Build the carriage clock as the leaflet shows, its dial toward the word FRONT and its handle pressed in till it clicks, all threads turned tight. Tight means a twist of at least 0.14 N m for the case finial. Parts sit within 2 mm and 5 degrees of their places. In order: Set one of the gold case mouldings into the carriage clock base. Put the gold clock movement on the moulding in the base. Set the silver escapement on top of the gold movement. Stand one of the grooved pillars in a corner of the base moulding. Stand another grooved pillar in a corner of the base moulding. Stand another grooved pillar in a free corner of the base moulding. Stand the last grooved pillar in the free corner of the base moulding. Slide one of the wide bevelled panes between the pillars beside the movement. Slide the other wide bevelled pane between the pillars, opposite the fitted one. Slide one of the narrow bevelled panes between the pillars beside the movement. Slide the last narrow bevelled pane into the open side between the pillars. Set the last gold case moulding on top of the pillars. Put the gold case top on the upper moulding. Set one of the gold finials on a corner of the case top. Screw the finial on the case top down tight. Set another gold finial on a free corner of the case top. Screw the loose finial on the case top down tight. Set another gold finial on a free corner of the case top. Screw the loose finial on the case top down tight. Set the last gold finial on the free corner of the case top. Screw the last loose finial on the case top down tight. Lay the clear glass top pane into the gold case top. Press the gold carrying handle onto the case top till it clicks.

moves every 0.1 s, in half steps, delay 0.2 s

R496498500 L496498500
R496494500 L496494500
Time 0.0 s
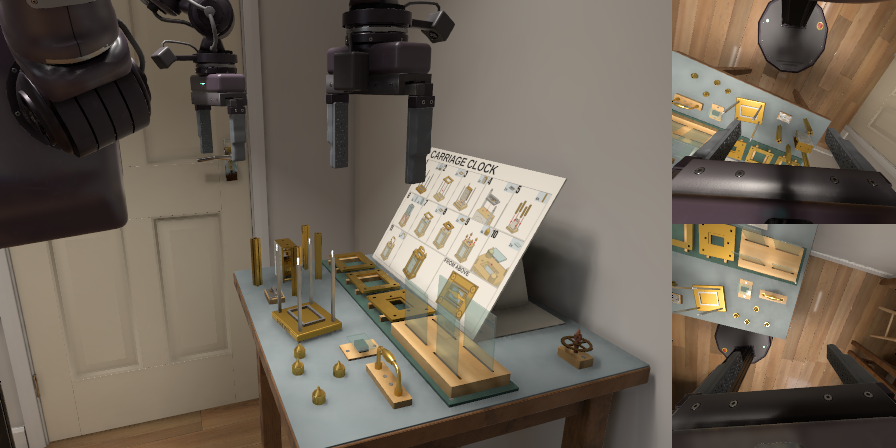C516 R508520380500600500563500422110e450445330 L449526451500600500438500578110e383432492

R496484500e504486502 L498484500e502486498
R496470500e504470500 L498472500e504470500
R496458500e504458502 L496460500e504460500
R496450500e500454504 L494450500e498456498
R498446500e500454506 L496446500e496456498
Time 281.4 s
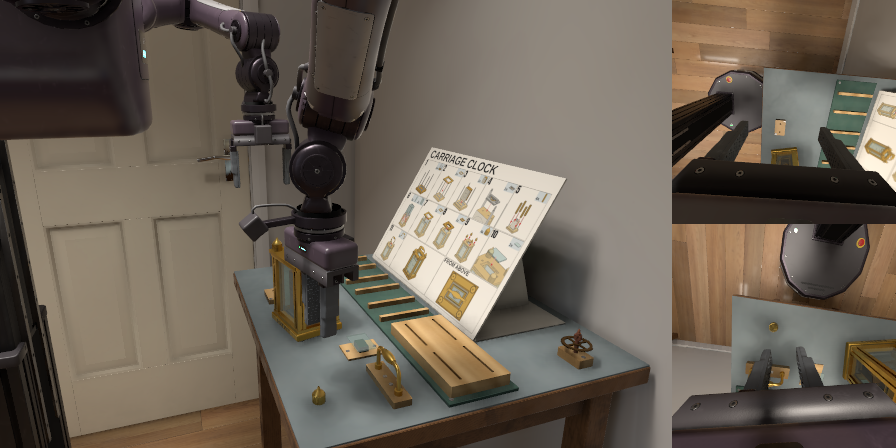C516 R491577392500600500434500575031e500469329 L459546493500600500595500532092e412453543

R498542486500460500500e494530494
R498530496500478500500e498524500
R498520500e498518500
Re498512500
hold
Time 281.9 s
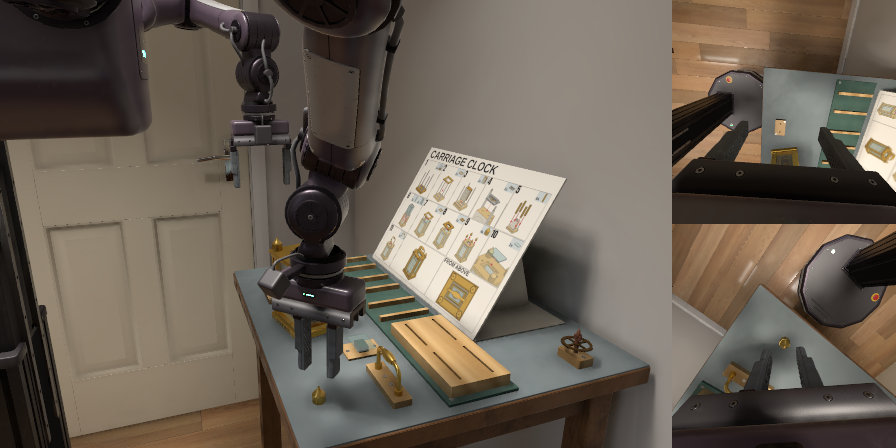C516 R491588388499600500410499543031e498476327 L459546493500600500595500532092e412453543

hold
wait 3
R498500500
R498500502
hold
hold
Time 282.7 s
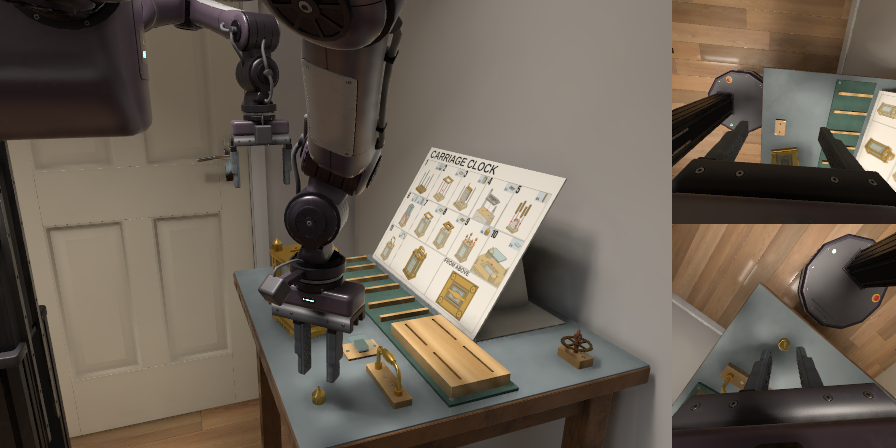C516 R491589388499600500410500544031e497477327 L459546493500600500595500532092e412453543

hold
R498514498
R498528498
R498538498
R498540500500500498500
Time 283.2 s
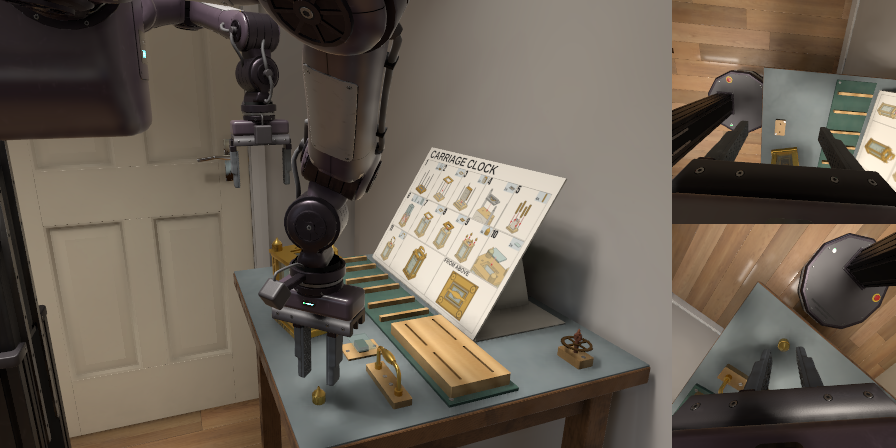C516 R491592388499600500410499544031e498479327 L459546493500600500595500532092e412453543

R498532500
R498518498
R498508500
hold
hold
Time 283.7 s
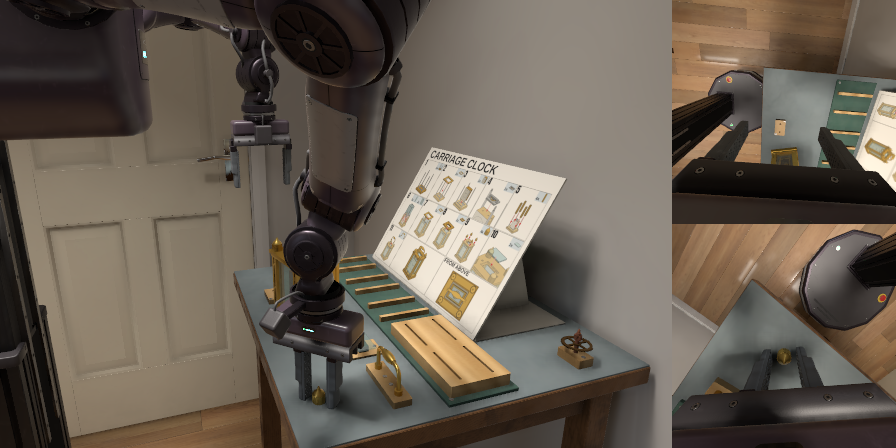C516 R491599388500600500410500544031e498482330 L459546493500600500595500532092e412453543

hold
R498500500500500500469
hold
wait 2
R498500498
hold
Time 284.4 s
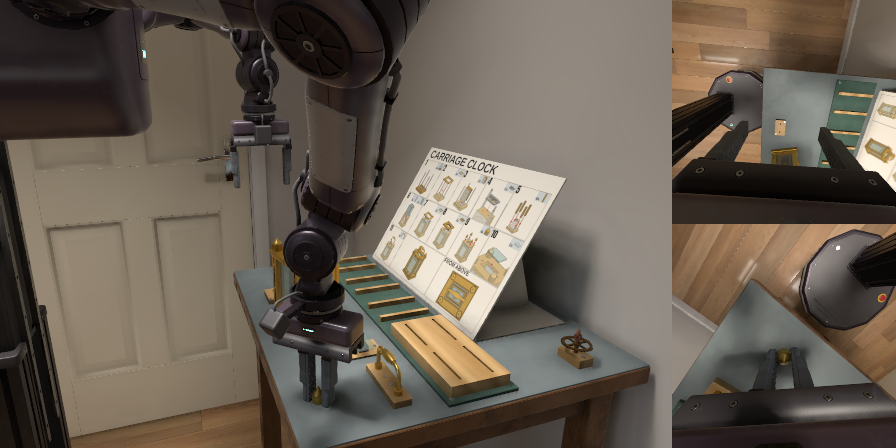C516 R491599388500600500410500544016e498483330 L459546493500600500595500532092e412453543

R498492498
R498478498500496500500
R496454510500478500500
R491428528500454500500
R489418540500436500500e521454531
R489424548500428500500
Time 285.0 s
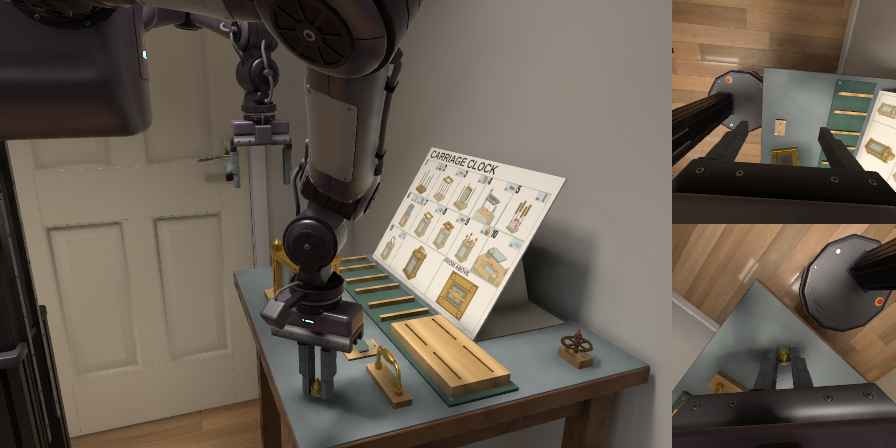C516 R491592389500600500405500532016e499478330 L459546492500600500595500532092e412453543

R487430550500424500500
R487436548498422500500
R487440548500422500500
R487442552500422500500
R487442554500422500500
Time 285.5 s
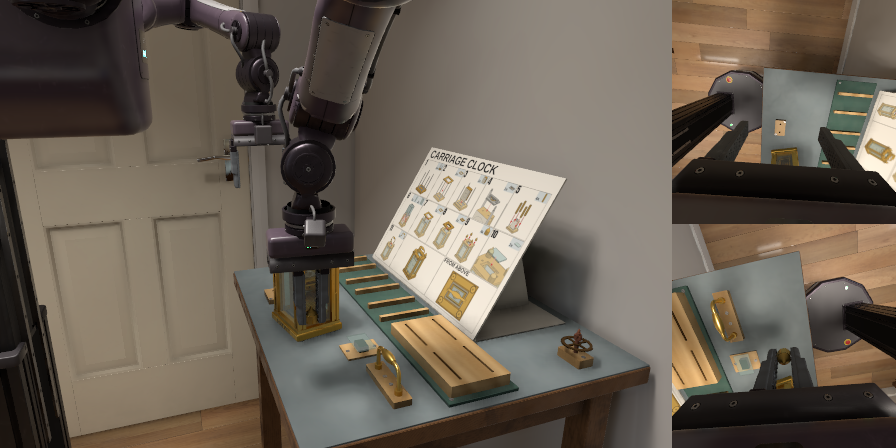C516 R487571404500600500410500456016e505467341 L459546493500600500595500532092e412453543

R485444554500424500500e511454558
R485446558500426500500
R484448562500430500500
R485460558500442500500
R487478552500456500500
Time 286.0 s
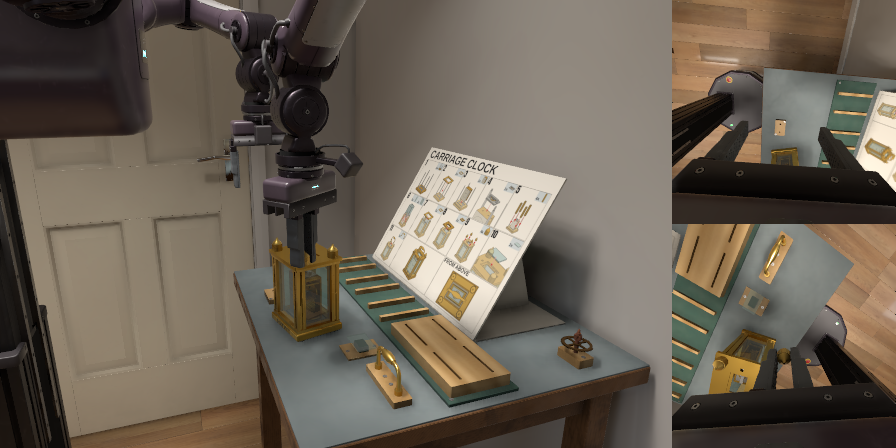C516 R484557418500600500456500410016e507455358 L459546493500600500595500532092e412453543

R489502536500472500500
R496524516502484500500
R498534502502492500500
R498526496
R500514496
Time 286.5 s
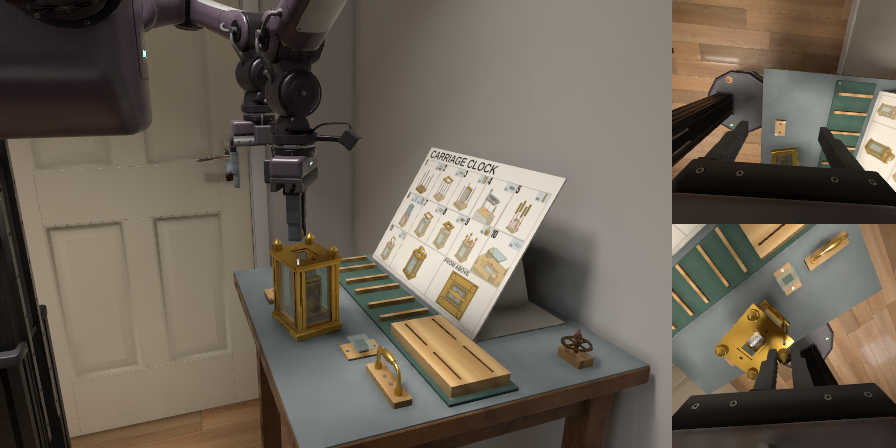C516 R482557429500600500486500401016e508456368 L459546493500600500595500532092e412453543

hold
hold
hold
hold
hold
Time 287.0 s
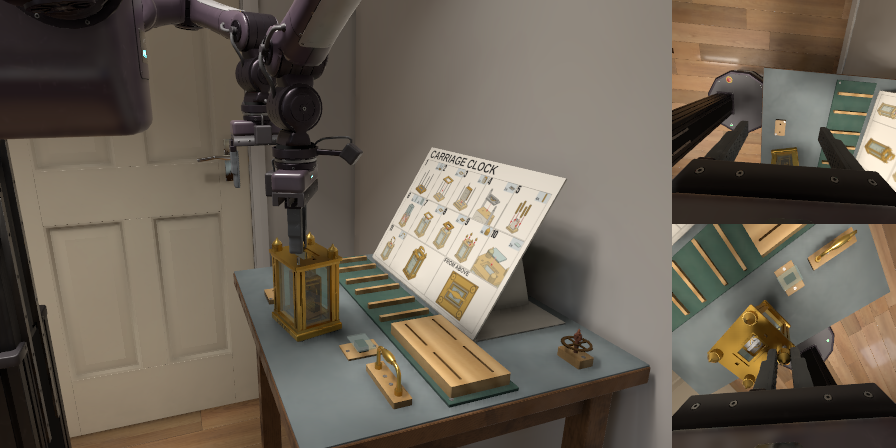C516 R482559429500600500486500401016e508457368 L459546493500600500595500532092e412453543

hold
R498498494
hold
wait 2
R498506498
R498512498
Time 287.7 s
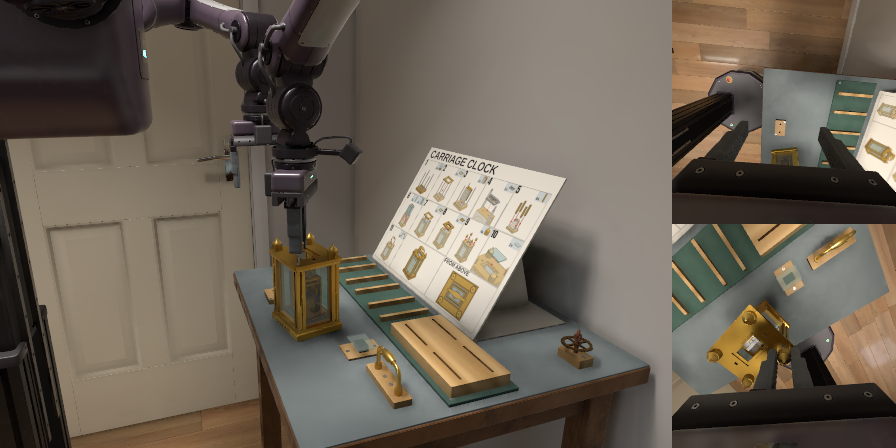C516 R482559428500600500486500401016e508457368 L459546493500600500595500532092e412453543

R498514498
R498512498
R498510498
R498508498
hold
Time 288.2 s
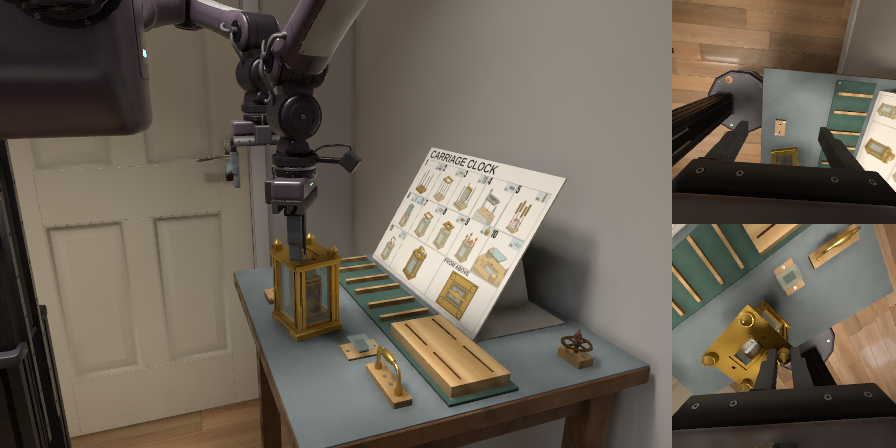C516 R482563428500600500486500401016e508459369 L459546493500600500595500532092e412453543

hold
hold
R498504498
R498510496500504500500
R498506496500528500500
R498502498500558500500
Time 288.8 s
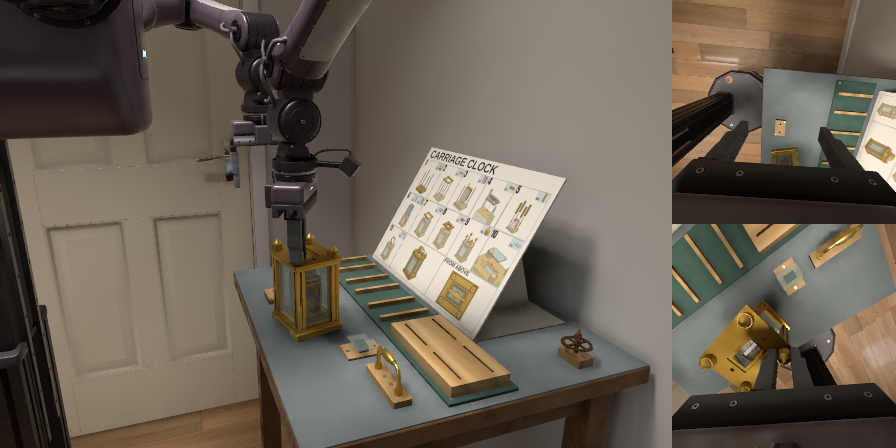C516 R482565428500600500482500402016e508460369 L459546493500600500595500532092e412453543

R498502498500586500500
R498502496500606500500
R498502496500614500500e502526490
R498502496500616500500
R498502496500616500500e500522492
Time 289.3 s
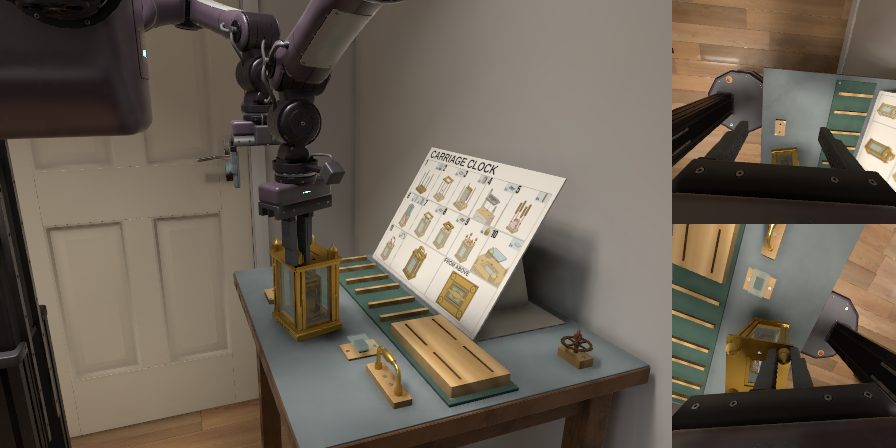C516 R482565429500600500418500443016e508466367 L459547493500600500595500532092e412453543

R498502496500616500500e502500498
R498502496500616500500
R498502496500616500500e500502500
R496502496500616500500e502496498
R496502496500616500500
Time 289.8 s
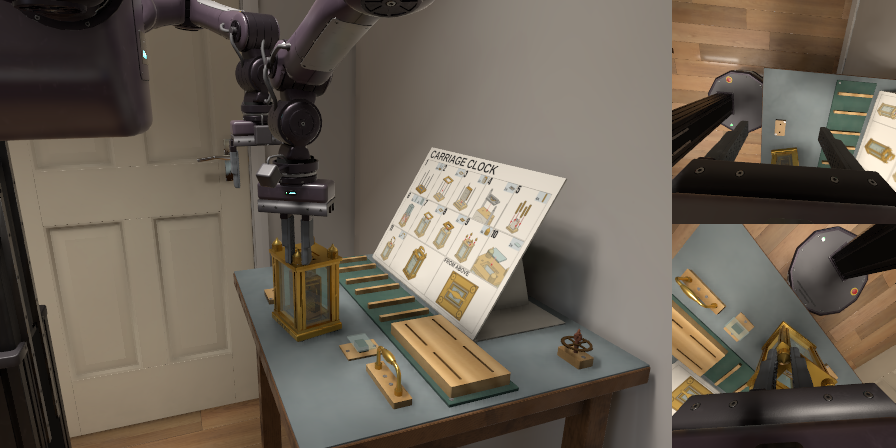C516 R482565429500600500412500547016e508468366 L459546493500600500595500532092e412453543

R496502496500616500500e502498498
R496502496500616500500
R496502496500616500500e500500502
R496502498500616500500e502494502
R496502498500614500500
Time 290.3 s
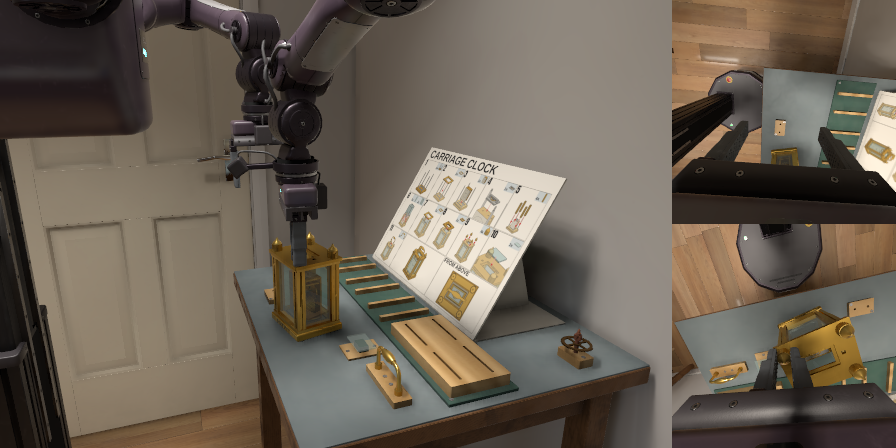C516 R482565428500600500501500600016e508468366 L459547493500600500595500532092e412453543

R496502498500614500500e500500500 Le504502500
R496502498500616502500e500498502
R496502498500616500500e500506500
R496502498502616500500e500500498
R496502498502614500500
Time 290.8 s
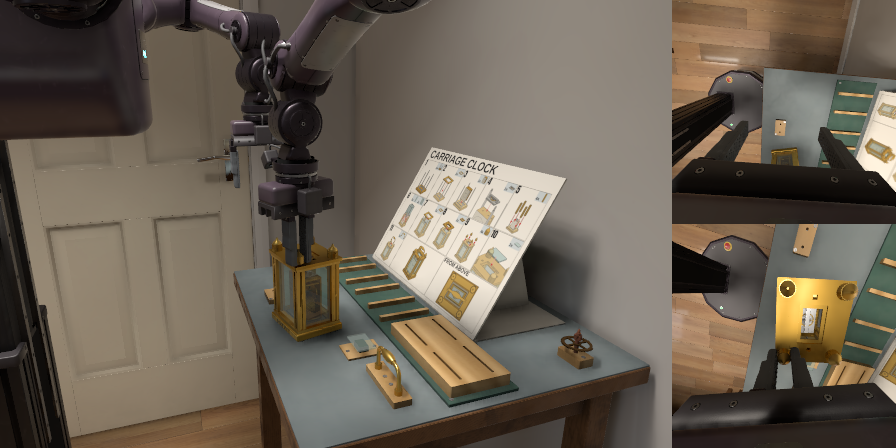C516 R482565428500600500589500545016e508468366 L459547493500600500595500532092e411454543

R496502500500614500500e502506498
R498502500500616502500e500498504
R498502500500616500500
R498502498500606500500
R498502498502566500500e500512490
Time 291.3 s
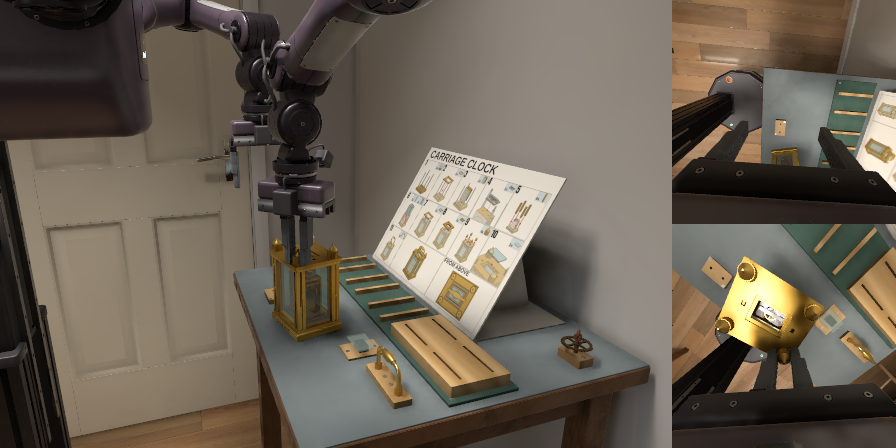C516 R482565428500600500581499442016e508468366 L459546493500600500595500532092e411454543

R498502498502524500500
hold
hold
R498502498500494500510
R498502498500484500508
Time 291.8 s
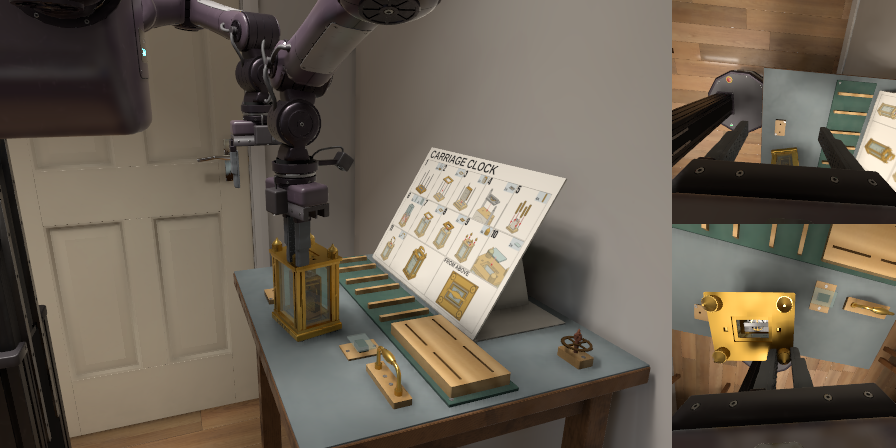C516 R482565428500600500560500420016e508470365 L459546493500600500595500532092e412454543

R498502498500462500500
R498502498500438500500
R498500498500410500500
R500498498502390500500e500472508
R500498498500384500500
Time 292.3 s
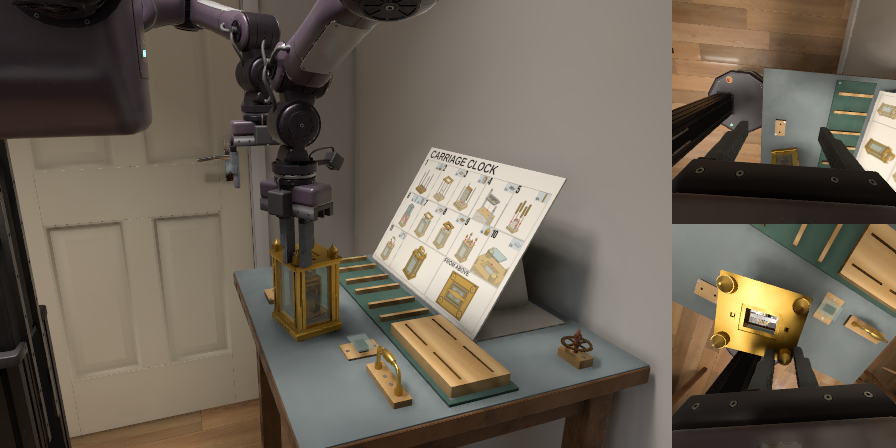C516 R482565428500600500590500456024e508468366 L459546493500600500595500532092e412454543

R498496498500382500500
R498496498500382500500e498474512
R498498496500382500500
R498500498500382500500e498468512
R498498498502380500500
